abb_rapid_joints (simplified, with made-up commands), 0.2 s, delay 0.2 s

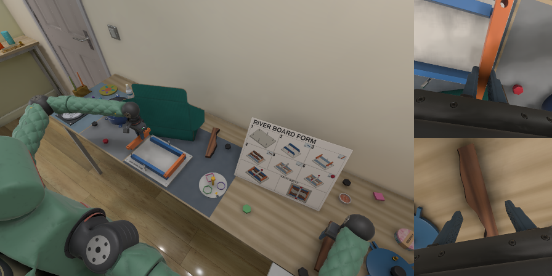R joints 118 105 -113 82 -98 93 -4, 440 -994 81, 0 0 -100, 30 95 0, 79. L joints 87 41 -88 120 -92 91 67, 646 84 118, 1 0 -100, 20 98 0, 17. Torso joints 658. Base. Camera 22 -593 1039, 61 25 -75, 36 -93 -1
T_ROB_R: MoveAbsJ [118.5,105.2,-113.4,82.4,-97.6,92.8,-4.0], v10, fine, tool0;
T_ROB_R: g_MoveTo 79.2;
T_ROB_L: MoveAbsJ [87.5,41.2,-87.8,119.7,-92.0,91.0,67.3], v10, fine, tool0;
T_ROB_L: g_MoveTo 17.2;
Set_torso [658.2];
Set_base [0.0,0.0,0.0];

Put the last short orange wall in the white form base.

T_ROB_R: MoveAbsJ [118.5,105.2,-113.3,82.5,-97.7,92.8,-3.9], v10, fine, tool0;
T_ROB_L: MoveAbsJ [86.9,41.3,-88.2,119.7,-92.8,90.5,67.1], v20, fine, tool0;
T_ROB_L: g_MoveTo 0.0;
Set_base [0.0,0.1,0.0];
